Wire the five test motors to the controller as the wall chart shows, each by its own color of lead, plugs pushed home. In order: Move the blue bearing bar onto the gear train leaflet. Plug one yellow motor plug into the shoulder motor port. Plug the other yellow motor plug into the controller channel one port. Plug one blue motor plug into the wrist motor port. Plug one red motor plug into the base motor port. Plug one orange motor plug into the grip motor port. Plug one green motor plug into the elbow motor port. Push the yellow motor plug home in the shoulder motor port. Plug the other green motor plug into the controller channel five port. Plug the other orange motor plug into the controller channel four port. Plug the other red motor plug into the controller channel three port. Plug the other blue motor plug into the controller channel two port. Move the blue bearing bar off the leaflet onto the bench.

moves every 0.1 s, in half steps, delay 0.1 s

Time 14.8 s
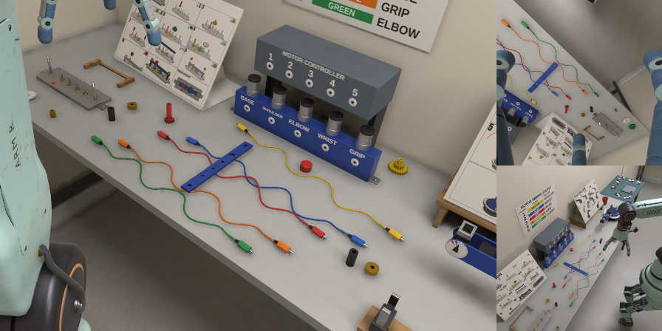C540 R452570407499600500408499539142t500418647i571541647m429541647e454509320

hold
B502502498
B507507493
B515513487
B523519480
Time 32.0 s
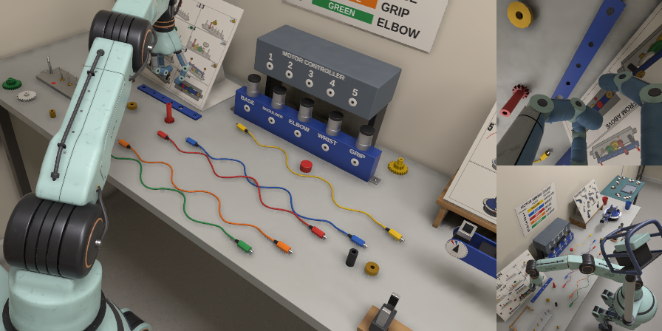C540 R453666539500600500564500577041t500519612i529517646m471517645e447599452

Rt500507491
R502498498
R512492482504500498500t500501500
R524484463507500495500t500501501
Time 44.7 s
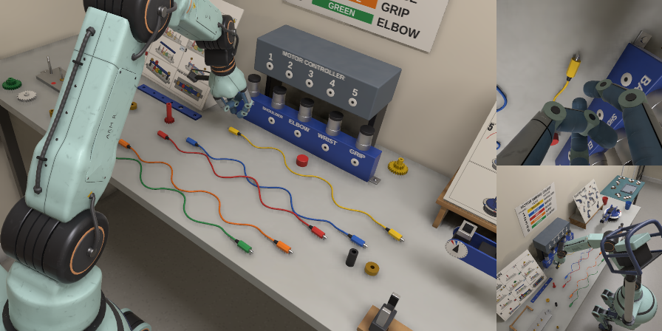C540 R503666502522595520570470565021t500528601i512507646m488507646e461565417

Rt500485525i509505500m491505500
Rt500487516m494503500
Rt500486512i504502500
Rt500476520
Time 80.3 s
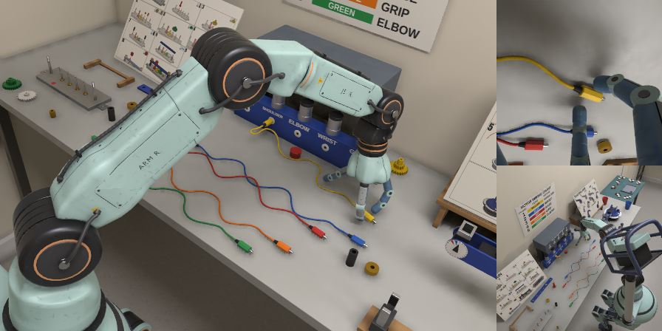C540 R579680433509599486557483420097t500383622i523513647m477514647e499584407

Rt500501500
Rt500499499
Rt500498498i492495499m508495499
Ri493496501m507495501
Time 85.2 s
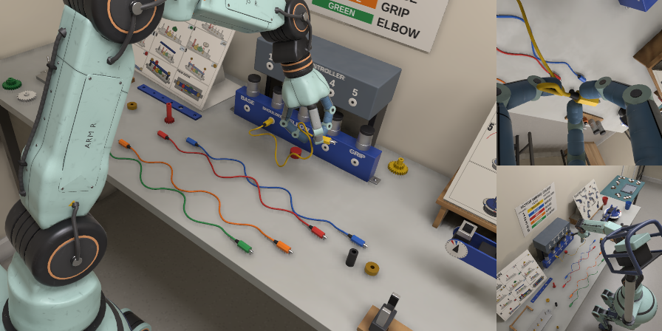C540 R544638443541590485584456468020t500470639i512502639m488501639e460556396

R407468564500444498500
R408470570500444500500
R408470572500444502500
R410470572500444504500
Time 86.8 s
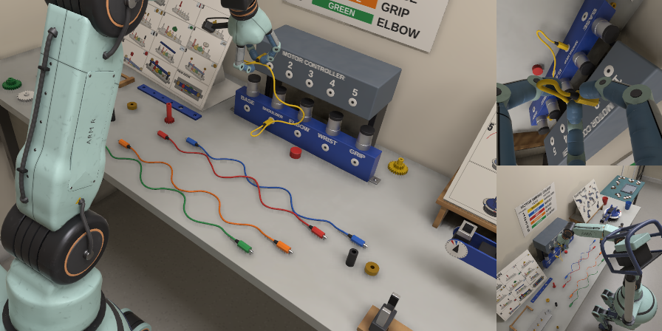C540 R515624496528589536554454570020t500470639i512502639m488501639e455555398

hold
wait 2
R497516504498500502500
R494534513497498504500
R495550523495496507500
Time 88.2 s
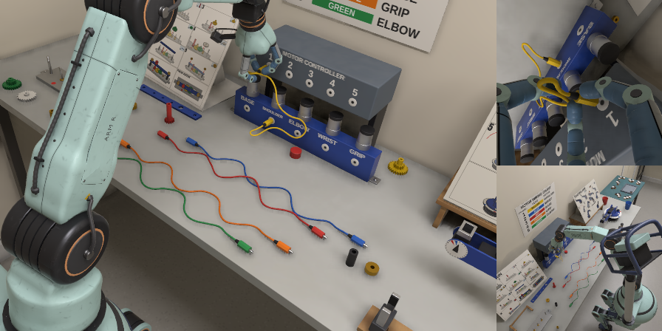C540 R517637508520593531554463576020t500470639i512502639m488501639e463563413

hold
R500502502
R502502504500498500500
R505502505
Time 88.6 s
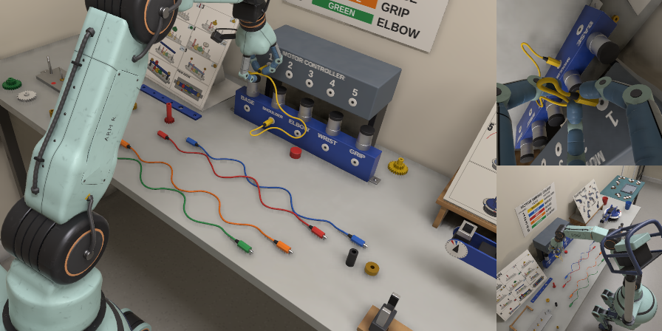C540 R517637508520593531554463576020t500470639i512502639m488501639e463563413

R507500507
R507500509
R507500511
R510500513
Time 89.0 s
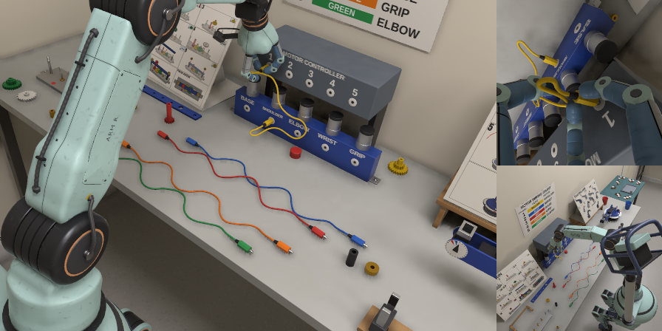C540 R519638509520593531553463576020t500470639i512501639m488500638e464565414

R512502515
R510504513
R507502511
R502500504
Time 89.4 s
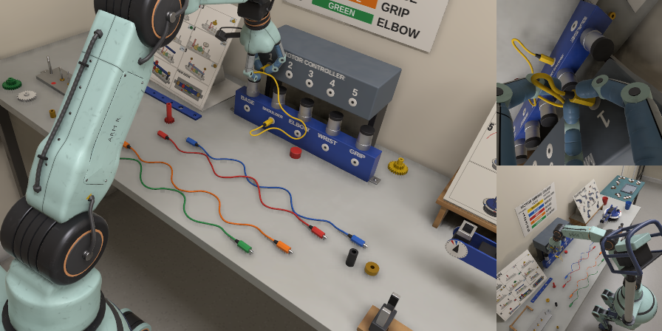C540 R520638511520593531553463576021t500470639i512497637m488496637e465566416

R498500496
R498500496
hold
R500502500
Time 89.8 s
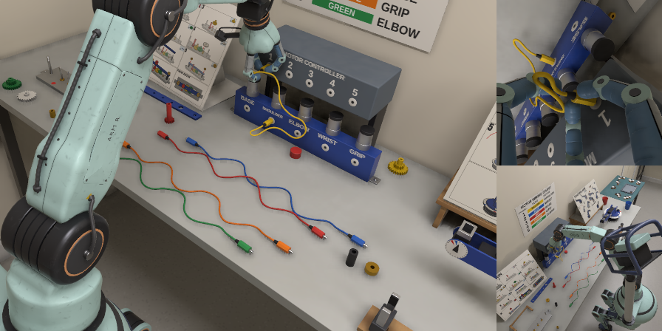C540 R520637510520593531553463576020t500470639i512499638m488499638e464566415

hold
Ri506504500m494504500
Rt500499501i508508502m492508502
Ri507509502m492510503
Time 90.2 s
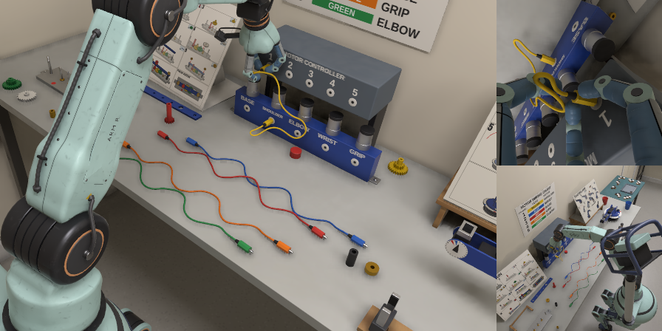C540 R519638510520593531553463576023t500471639i514501638m486500637e464565415

Ri510509504m490509504
Ri503504504m498504504
Ri497500503m503500503
Rt500498502i494499502m506499502
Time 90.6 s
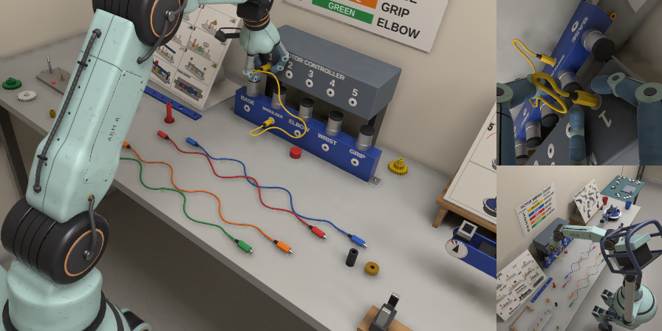C540 R520638510520593531553463576037t500470641i523511643m477510642e464566415

Rt500493505i496500503m504500503
Rt500492505i499501503m501501503
hold
hold
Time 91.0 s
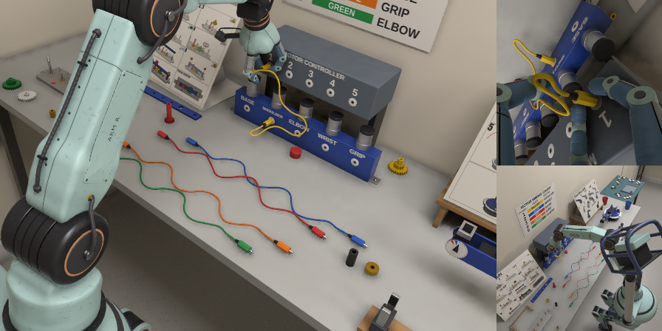C540 R520638510520593531553463576038t500462646i518511646m481510646e464566415

R496498497496502502500
R493496493493504505500
R491496491491506505500
R491496489491508505500
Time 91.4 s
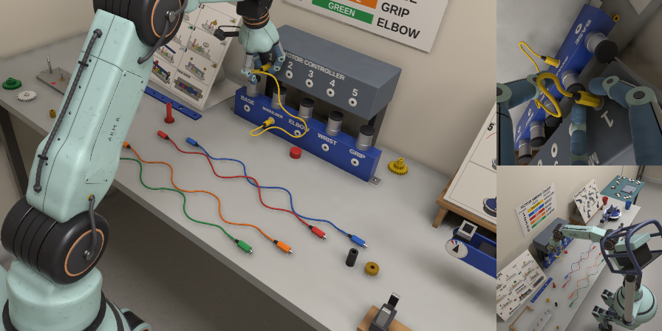C540 R518637509518594527555467576038t500461646i518511647m481510646e465566416

R491496489491508505500
R491496491493506505500
R493498495497502504500
R498500498
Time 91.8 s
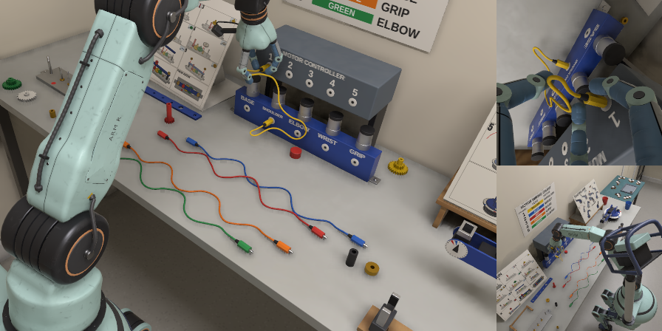C540 R516637507516596521560474575038t500461646i518511647m481510646e465567417

hold
hold
Ri492495500m508496500
Ri493496501m508496501
Ri493496501m507496501
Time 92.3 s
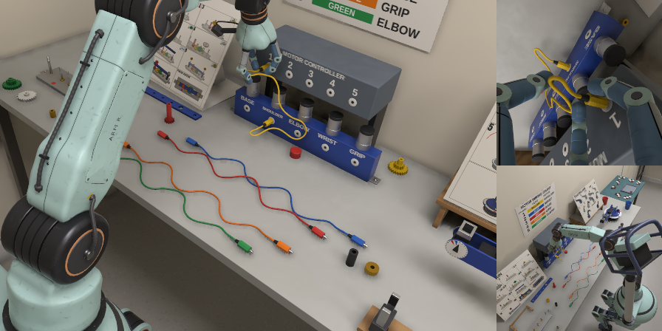C540 R516637507515597521560474576033t500461646i515509647m485509647e465567417

Ri493496499m507496499
Ri491495497m509495498
Ri489495496m510496498
Ri489495496m510497497
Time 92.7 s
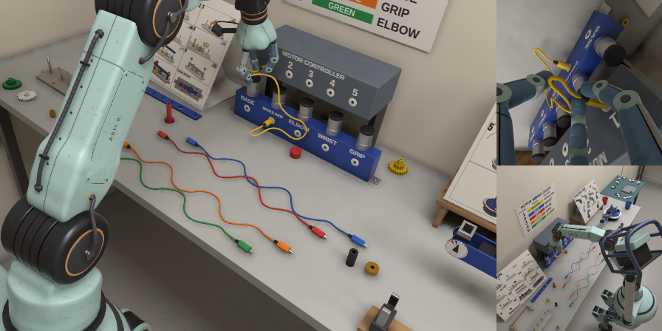C540 R516637507515597521560474576024t500461646i510505648m490504648e465567417

Ri487495495m513497495
Ri486496493m514498493
Ri484496491
Ri485498492m513501493
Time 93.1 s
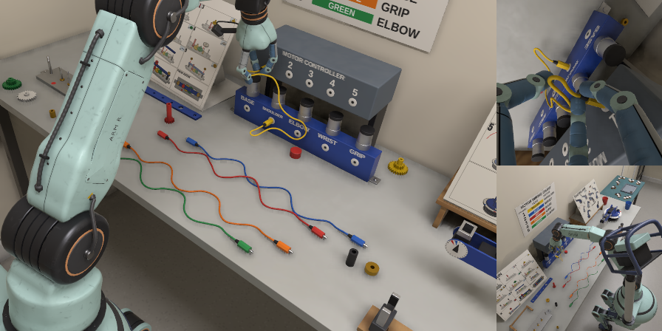C540 R516637507515597521560474576023t500461646i509504648m491503648e465567417

hold
hold
R504500503
R509500507
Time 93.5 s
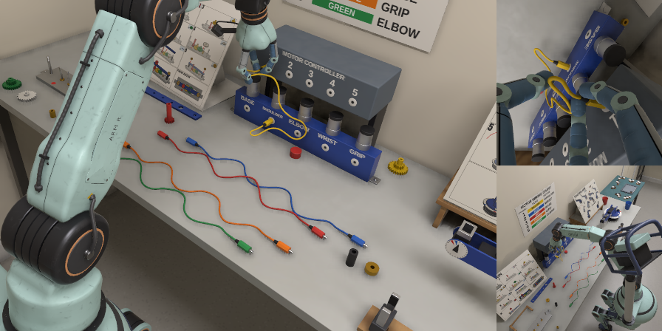C540 R516637507515597521560474576023t500461646i508504647m491504647e465567417

R512502513
R514502516
R519502522
R519502522i499509501m504509501
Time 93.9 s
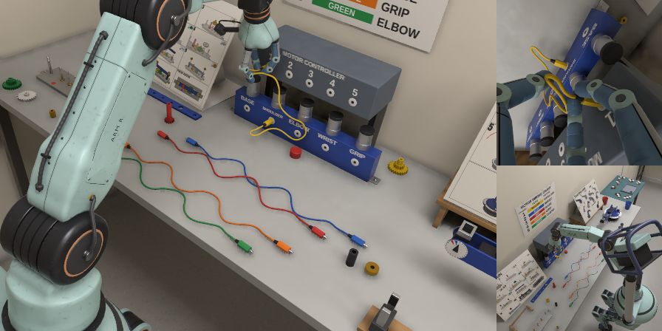C540 R518637508515597521560475576022t500460646i508497645m491498645e466569419

R516502518i500515503m504513503
R509502511i502517503m502514503
R498498498i504518504m500516504
R490498487i504518505m498517504
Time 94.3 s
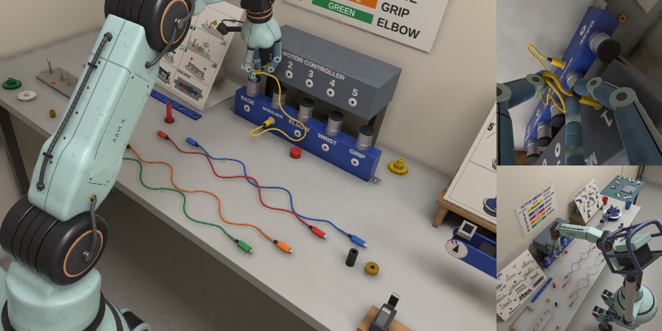C540 R519637509515597520560475576024t500460646i510498646m491497646e467570421

R493498491i502517504m499517503
R498500496i492497497m504502498
Ri488489494m508497495
Rm511495493
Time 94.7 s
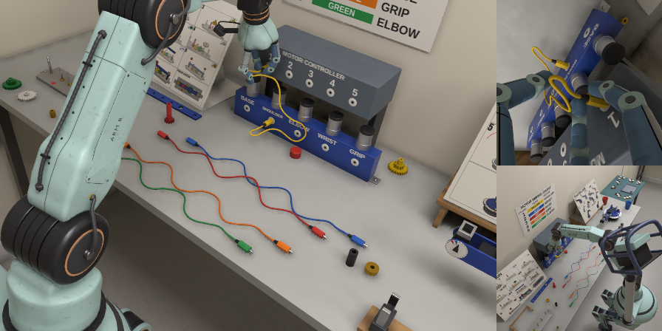C540 R517637507515597521560474576029t500461646i513511650m490505648e466568418

Rt500493500i499500499m502500497
Rt500477500i507510501m493505500
Rt500483501i504512500m493506499
Rt500478498i504513500m494506499
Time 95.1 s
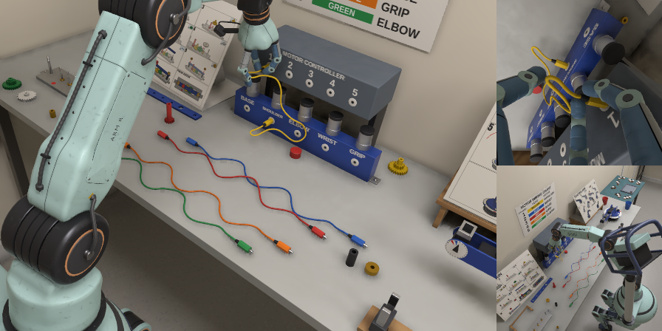C540 R517637507515597521560474576040t500446647i513508648m488506646e466568418

Rt500475494i507513501m491507501
Rt500475493i511508502m492504502
Rt500482494i507498501
Rt500488496i502493499
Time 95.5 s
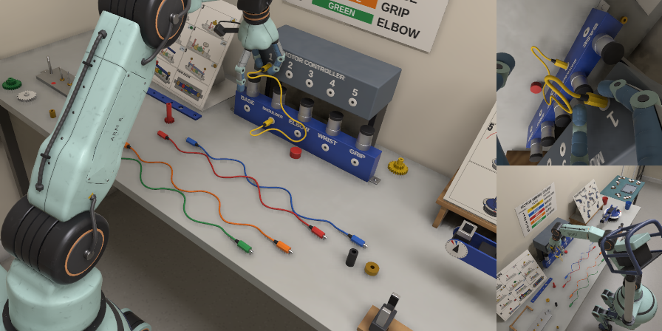C540 R517637508515597521560474576076t500417641i522522649m479513647e465568418

Rt500491497i500493498
Rt500493498
Rt500493498i500498499
Rt500493497i500499499m500500499
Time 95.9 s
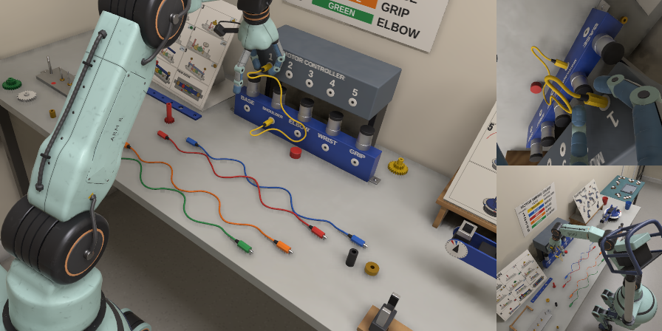C540 R517637508515597521560474576082t500405637i523514647m477513647e465568418

Rt500493496
R500498500t500493496
R495484495t500494497
R488466485t500494497
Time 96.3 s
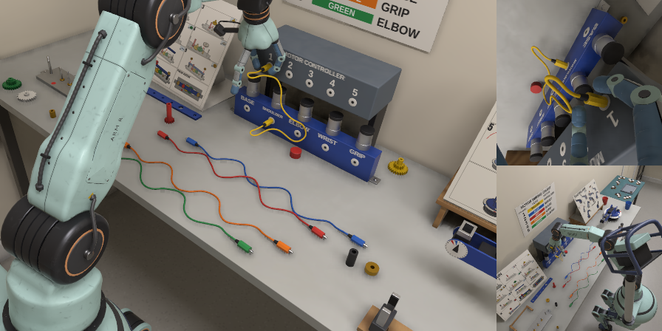C540 R517636507515597521560474576088t500396633i522513647m477513646e465568418

R474448467498500500500t500494496
R461436448494500503500t500493494
R463448428t500492493
R473476409
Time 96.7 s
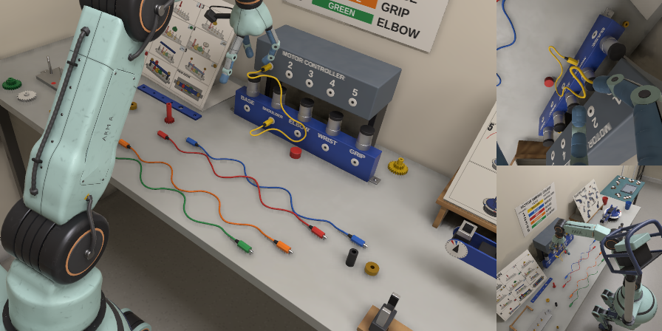C540 R511625499515597519560476576094t500388627i523513647m477513646e461562411

R492506400500500500500t500496496
R510528404502500498500t500500499
R517534423502500498500
R513528444502500498500t500499499
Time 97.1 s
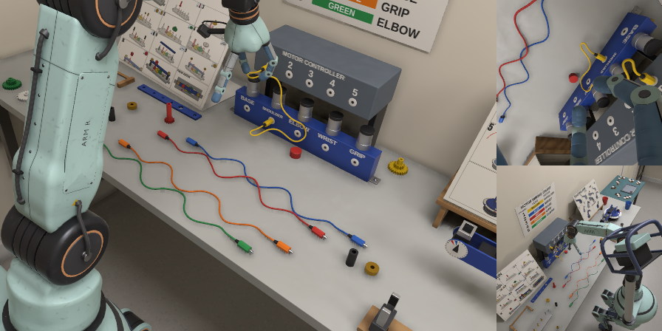C540 R511627478516597521560474576095t500385624i523513647m477513646e454554394

R506516469
R503506490500502498500
hold
R500500502500500500500t500501501
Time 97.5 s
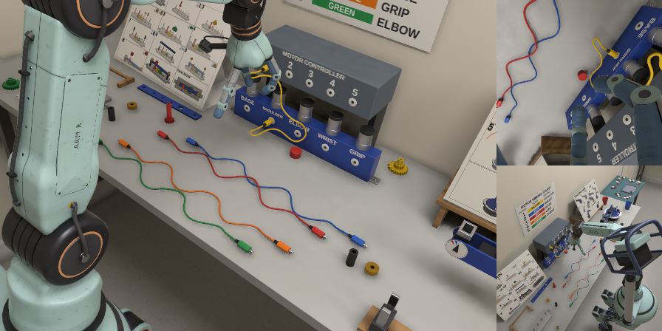C540 R512630473517596522560472575097t500382621i523513647m477513646e451552389

hold
Rt500511511i507504500m493504500
Rt500523519i508505500m492505500
Rt500524518i507504500
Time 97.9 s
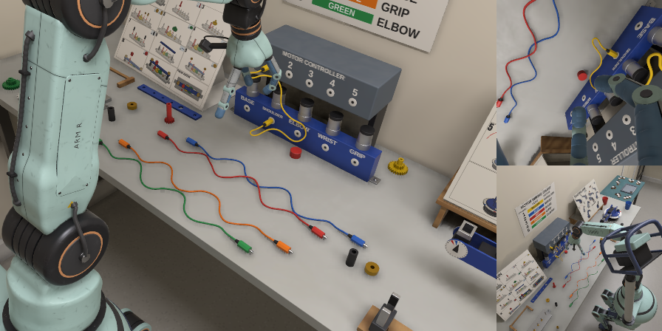C540 R512630473517596522560472575098t500389629i526515647m474515646e451552390

Rt500526515
Rt500528512
Rt500531510
Rt500534506
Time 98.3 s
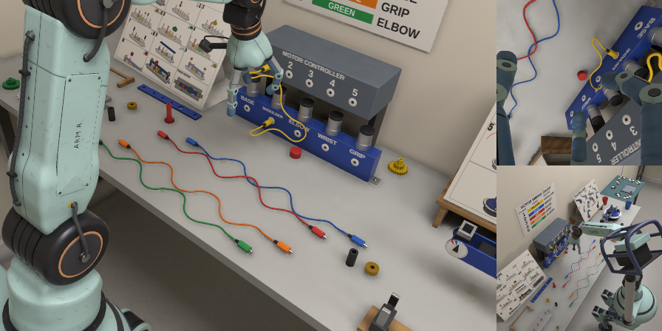C540 R512630473517596522560472575081t500425650i531518647m470518646e451552390

Rt500535502
Rt500534497
Rt500533493
Rt500532489
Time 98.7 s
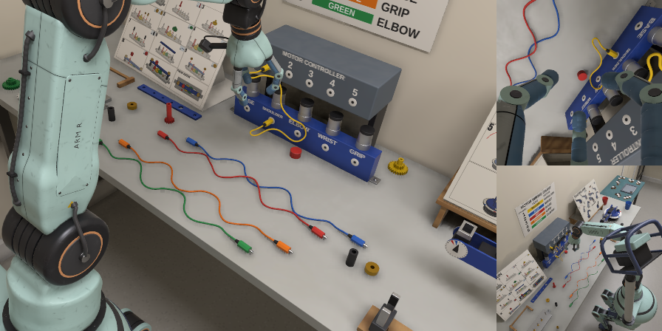C540 R512630473517596522560472575051t500470652i531518647m469518646e451552390

Rt500529485
Rt500527481
Rt500524478
R509516495502498498500t500520479
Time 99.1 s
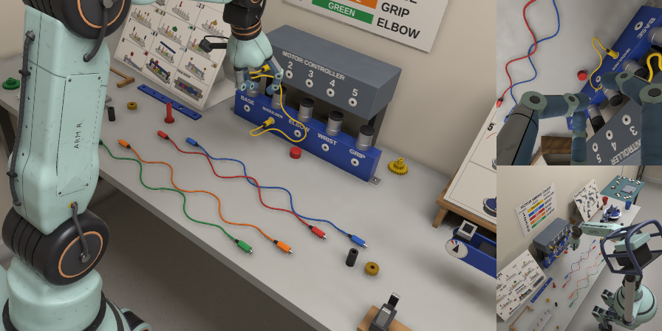C540 R512630473517596522560472575037t500508632i531518647m469518646e451552390

R523536489504494498500t500515481
R535554486504492498500t500509481
R542566483505492495500t500504492
R544574482507490495500t500501495
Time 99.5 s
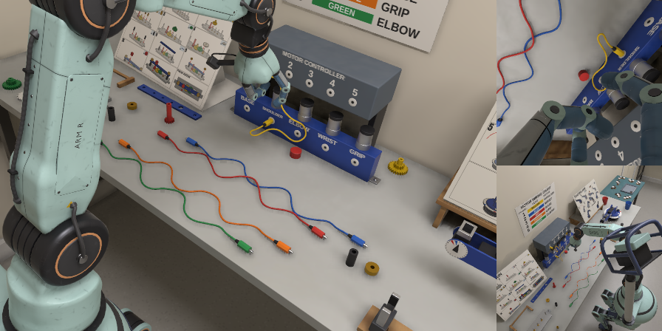C540 R518639470518595525556469577050t500527607i531518647m469518646e452552391

R545576486507490495500t500499497
R546578494509492493500
R544578501509494493500t500500496
R541576507509496493500t500500496
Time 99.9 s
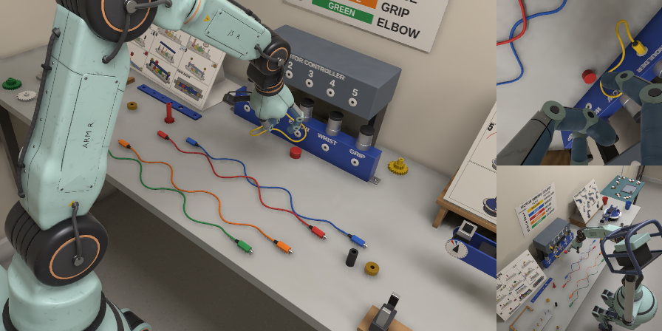C540 R528656468520593532550462578049t500527603i531518647m469518646e458555395

R538574515511498493500
R532562516509500493500
R524550515507500495500
R513528510506500497500t500500501
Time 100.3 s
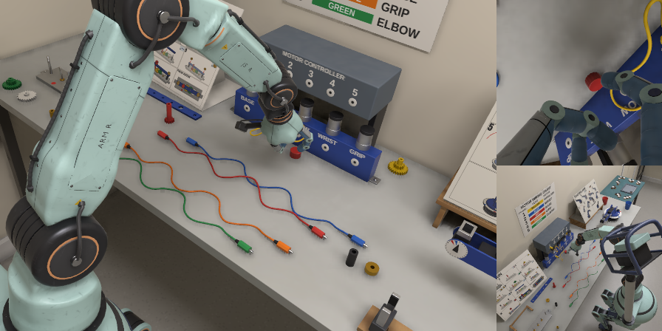C540 R536671471524589538547455576049t500527599i531518647m469518646e467560402

R504510503
Rt500501501
Rt500501502
R500500502
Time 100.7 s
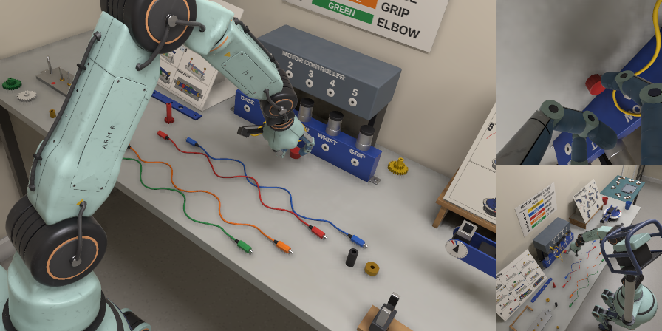C540 R538673472524588540546453575050t500528600i531518647m469518646e470562404

R507512511
R515528522t500500501
R520532528
R519524526
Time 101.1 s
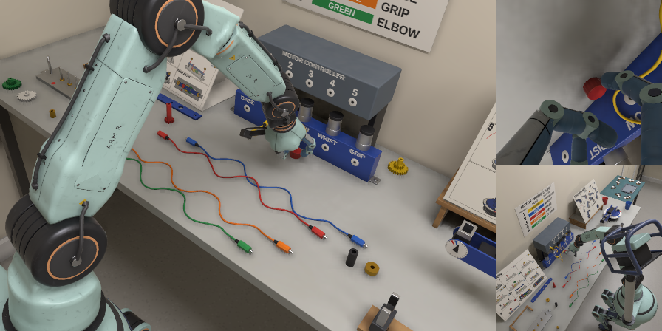C540 R540677475524589540547454575050t500528602i531518647m469518646e472564406

R515516524
R513512523
R510508515
hold
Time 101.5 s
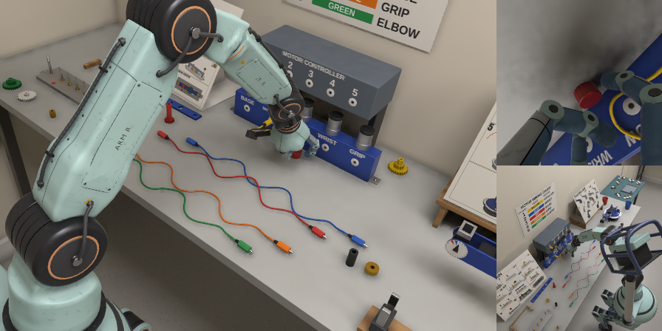C540 R543681480524589540546454575050t500528603i531518647m469518646e477569411

hold
hold
hold
Ri491494501m509495501
hold
